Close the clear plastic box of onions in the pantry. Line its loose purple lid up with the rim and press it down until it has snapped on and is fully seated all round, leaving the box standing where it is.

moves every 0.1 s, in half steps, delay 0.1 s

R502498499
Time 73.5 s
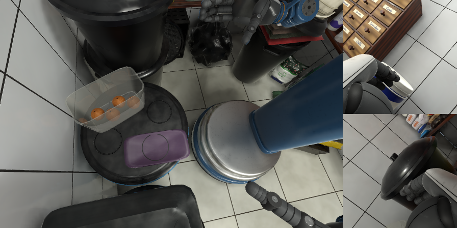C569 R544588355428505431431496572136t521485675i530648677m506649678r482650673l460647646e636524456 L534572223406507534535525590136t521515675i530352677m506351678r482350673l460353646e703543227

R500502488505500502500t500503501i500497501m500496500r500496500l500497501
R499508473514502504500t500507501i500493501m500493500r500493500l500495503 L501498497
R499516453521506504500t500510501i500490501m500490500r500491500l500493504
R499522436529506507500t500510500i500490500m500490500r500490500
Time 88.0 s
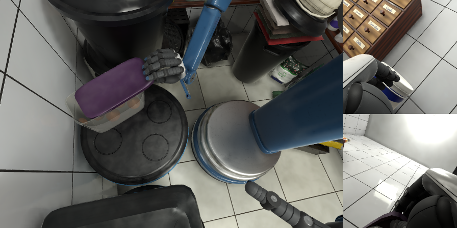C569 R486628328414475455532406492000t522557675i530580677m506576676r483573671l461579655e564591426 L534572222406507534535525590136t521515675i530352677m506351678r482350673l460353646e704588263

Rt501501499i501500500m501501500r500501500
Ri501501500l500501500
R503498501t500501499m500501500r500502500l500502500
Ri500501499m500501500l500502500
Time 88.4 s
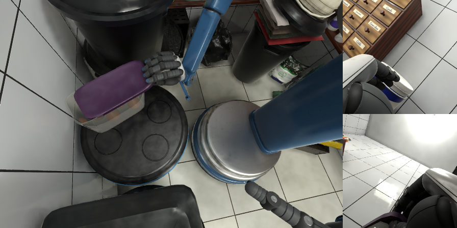C569 R486629328414475455531405492003t524555675i531582678m507578676r483574671l461580655e564592425 L534572222406507534535525590136t521515675i530352677m506351678r482350673l460353646e704588263

Rt499498500i500502500m500503500r500504500l500504500
Rt498492500i500507500m500509500r500509501l500508500
Rt498485501i500512500m499513501r500516501l500510500
Rt498486502i499511501m499513502r500513501l501511500
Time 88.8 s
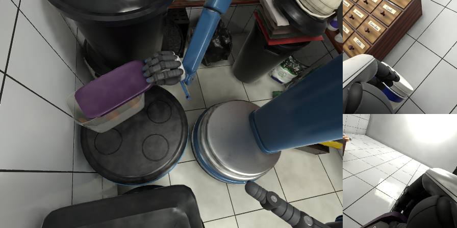C569 R486630328414476455531405491014t523550675i531587677m506584676r483582672l461587655e564592426 L534572222406507534535525590136t521515675i530352677m506351678r482350673l460353646e704588263

Ri499506500r500511501l500510500
Ri499501501
Rt500498500
hold
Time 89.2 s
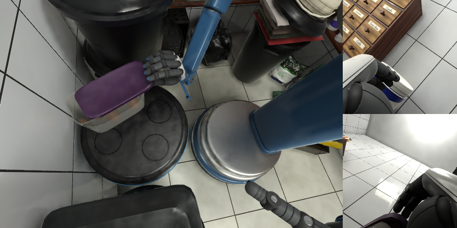C569 R486630328414476455531405491035t521539677i530596678m506595678r483595673l461598655e564592426 L534572222406507534535525590136t521515675i530352677m506351678r482350673l460353646e704588263

hold
R503502501499504498500
R505508504498510492500
R508504509495520487500
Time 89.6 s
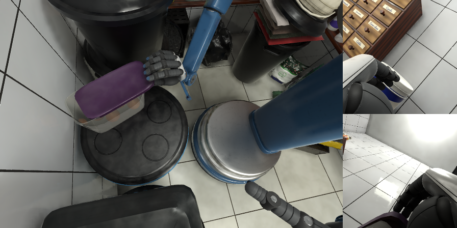C569 R486631329412478458528404491036t521538677i530595679m506595678r483596673l461599655e566592426 L534572222406507534535525590136t521515675i530352677m506351678r482350673l460353646e704588263

R508496514495526482500
R509492516494530481500
R507492517494532481500
R507494517491532480500
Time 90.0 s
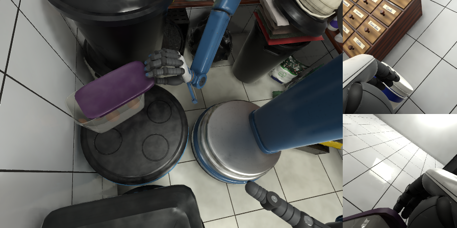C569 R487631333403490479512401492036t521538677i530595679m506595678r483596673l461599655e574594428 L534572222406507534535525590136t521515675i530352677m506351678r482350673l460353646e704588263

R507492517491530480500e532510500
R507492517493530479500e529510498
R504492516494532481500e530512492
R506490515493530483500
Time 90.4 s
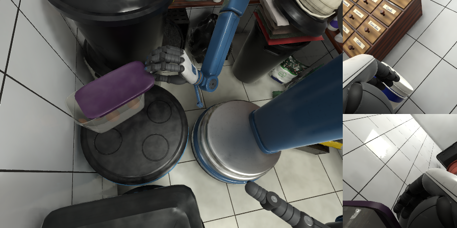C569 R487631338400506502494400497036t521538677i530595679m506595678r483596673l461599655e581596428 L534572222406507534535525590136t521515675i530352677m506351678r482350673l460353646e704588263

R505486513493526483500
R505474509497518490500
R505464504
R504472503500502500500
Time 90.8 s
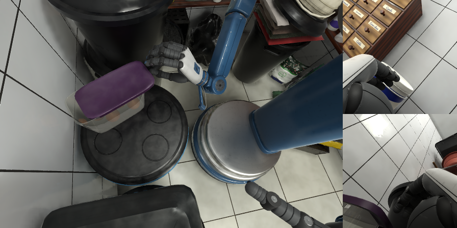C569 R488626341402514515486401501036t521538677i530595679m506595678r483596673l461599655e585597428 L534572222406507534535525590136t521515675i530352677m506351678r482350673l460353646e704588263

hold
R502498499
hold
hold
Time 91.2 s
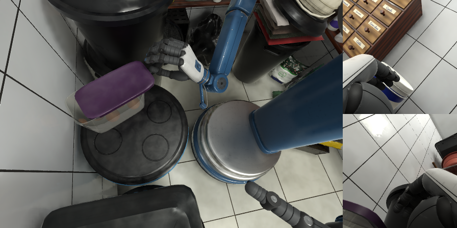C569 R488625341402514515486401501036t521538677i530595679m506595678r483596673l461599655e586597429 L534572222406507534535525590136t521515675i530352677m506351678r482350673l460353646e704588263

R500494496
R496492489
R486494483
R476498481
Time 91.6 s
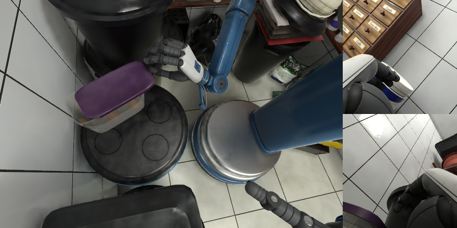C569 R488624340402514515486401501036t521538677i530595679m506595678r483596673l461599655e585597428 L534572222406507534535525590136t521515675i530352677m506351678r482350673l460353646e704588263

R473500481e478506480
R476500481
R482500485
R487502489
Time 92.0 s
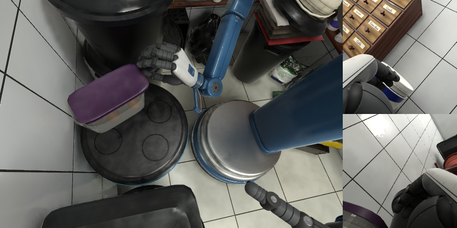C569 R481625336402514515486401501036t521538677i530595679m506595678r483596673l461599655e581599423 L534572222406507534535525590136t521515675i530352677m506351678r482350673l460353646e704588263

R494514494
R501524497
R503518501
hold
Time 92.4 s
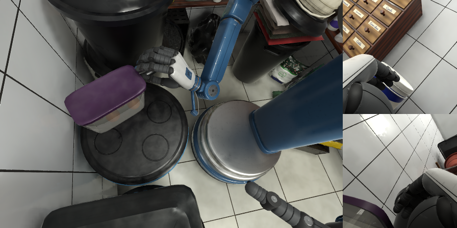C569 R480629335402514515486401501036t521538677i530595679m506595678r483596673l461599655e581601421 L534572222406507534535525590136t521515675i530352677m506351678r482350673l460353646e704588263

hold
hold
R497498495
R492496491
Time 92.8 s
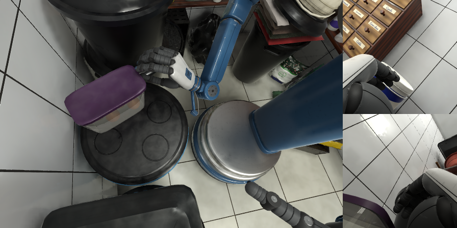C569 R480629335402514515486401501036t521538677i530595679m506595678r483596673l461599655e581601420 L534572222406507534535525590136t521515675i530352677m506351678r482350673l460353646e704588263

R493486492
R496480497
R499484498
R498494497
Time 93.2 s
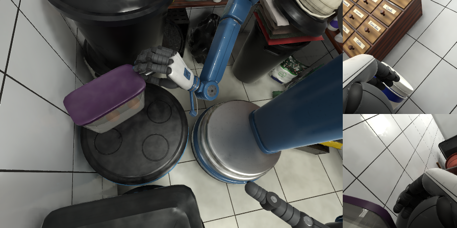C569 R479626333402514515486401501036t521538677i530595679m506595678r483596673l461599655e580600420 L534572222406507534535525590136t521515675i530352677m506351678r482350673l460353646e704588263

R499508498
R503516501
R510512506e498500501
R518504511
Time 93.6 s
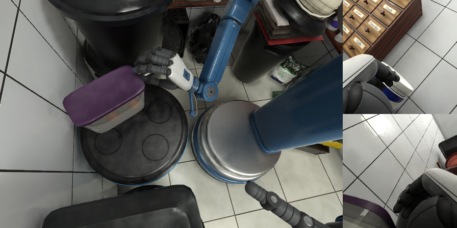C569 R479629334402514515486401501036t521538677i530595679m506595678r483596673l461599655e580601420 L534572222406507534535525590136t521515675i530352677m506351678r482350673l460353646e704588263

R515498510
hold
hold
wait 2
R507476492498500497500t500499500i500501500m500501500r500501500l500501500
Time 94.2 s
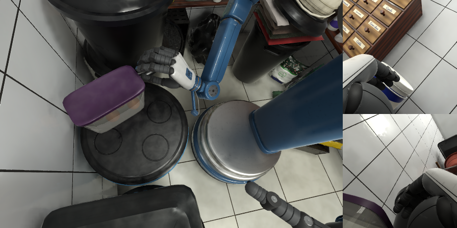C569 R481629335402514515486401501036t521538677i530595679m506595678r483596673l461599655e581600421 L534572222406507534535525590136t521515675i530352677m506351678r482350673l460353646e704588263

R514452483497500490500t500495500i500505500m500505500r500505500l500505500
R519426473498500485500t500492500i500508500m500508500r500508500l500508500e505490520
R519412469496500481500t500490500i500510500m500510500r500510500l500510500e503490517
R502414467495502475500t500490500i500510500m500511500r500510500l500510500e497496504
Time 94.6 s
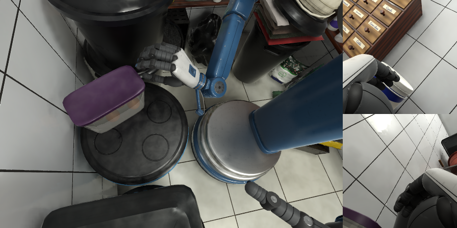C569 R483618331404523515477403503049t521531677i530602679m506601678r483603673l461605655e582599425 L534572222406507534535525590136t521515675i530352677m506351678r482350673l460353646e704588263

R480432468495502471500t500489500i500510500m500511500r500510500l500510500e488502491
R455460473494502469500t500489500i500510500m500510500r500510500l500509500e478506480
R435484479494502469500t500490500i500510500m500510500r500510500l500509500e468506472
R426494482493502467500l500507500e462504469
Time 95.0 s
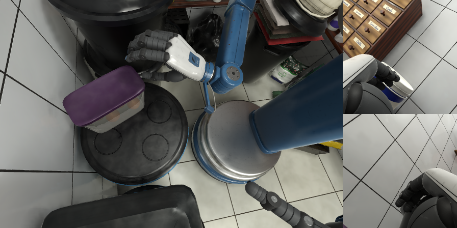C569 R477607324412546515455411508076t521518677i530615679m505616678r483616673l461619655e578600421 L534572222406507534535525590136t521515675i530352677m506351678r482350673l460353646e704588263

R424496483493502467500e455502465
R423496481492502465500e450502459
R424496483492504465500e445500455
R424496483492504465500
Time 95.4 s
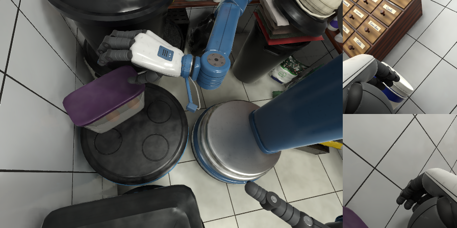C569 R461608320428568514434426513085t521513677i530620679m505621678r483621673l461624655e568600412 L534572222406507534535525590136t521515675i530352677m506351678r482350673l460353646e704588263

R422498484492504465500
R422498484495502466500
R425500485494502469500
R439508489494504473500
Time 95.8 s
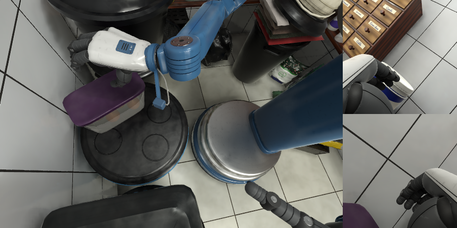C569 R446609316448585511417447517086t521513677i530620679m505621678r483621673l461624655e554598401 L534572222406507534535525590136t521515675i530352677m506351678r482350673l460353646e704587263

R457520492495502482500
R476530498498502492500
R491536505
R499536503
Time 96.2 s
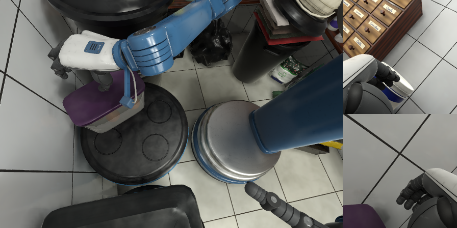C569 R438614315459591509411458520086t521513677i530620679m505621678r483621673l461624655e551598397 L534572222406507534535525590136t521515675i530352677m506351678r482350673l460353646e705587263

R501532502
R501528502
R500534504t501498500
R497540504t501496501
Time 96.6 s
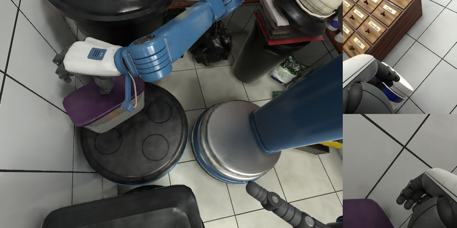C569 R438618314459591509411458520082t520517676i530620679m505621678r483621673l461624655e552598396 L534572222406507534535525590136t521515675i530352677m506351678r482350673l460353646e705587263

R496542505t502493501
R494542506t503491501
R495540507t504487501
Rt504485502
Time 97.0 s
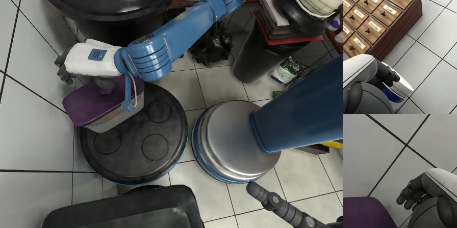C569 R439619314461592508410461520078t519521676i530620679m505621678r483621673l461624655e552598396 L535572222406507534535525590136t521515675i530352677m506351678r482350673l460353646e704588263

Rt505484502
R494536506t505483501
R496518505t506482501e504500507
R499492503t506481500
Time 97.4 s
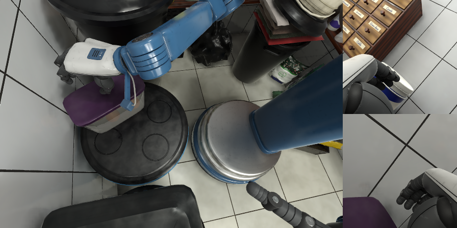C569 R439619314462592508410461520080t520519677i530620679m505621678r483621673l461624655e551598397 L534572222406507534535525590136t521515675i530352677m506351678r482350673l460353646e704588263

R506456499t505481500
R520422495503500510500t503484499i500502500m500502500r500502500l500502500
R550412495503500514500t498498500i500506500m500505500r500506500l500505499
R579430495504498519500t497502500i500509500m500508500r500509500l500507498
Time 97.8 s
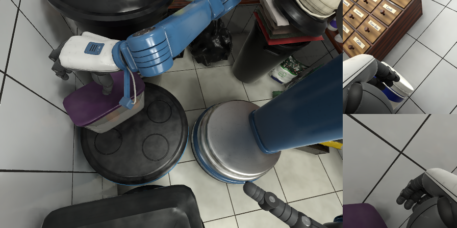C569 R440608314457590509412456520102t525499677i530621679m505622678r483622673l461626655e550597397 L534572222406507534535525590136t521515675i530352677m506351678r482350673l460353646e705587263

R597452494505498520500t497501500i500510500m500510500r500510500l500508497
R603466495505498520500t498496500i500510500m500511500r500510500l500509496
R604474494505496520500t499492500i500510500m500511500r500510500l500508496e545514527
R604474494505496520500t499492500i500509499m500509500r500509500l499507497e542512527
